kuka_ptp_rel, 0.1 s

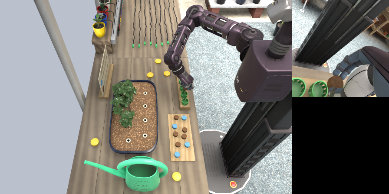R joints 85 56 -112 115 115 -71 -101, 308 -165 122, 0 0 -100, -86 50 0, 21, tips 13 22 104, 20 54 106, 5 57 105, -8 35 48, -18 34 44. Torso joints 720. Base. Camera 537 601 1060, -1 -60 -80, -100 2 -1

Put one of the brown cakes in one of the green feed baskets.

PTP_REL {A1 -1.43, A2 -0.47, A3 -0.34, A4 -0.99, A5 -0.90, A6 0.92, A7 -0.74}
GRIP(6.0)
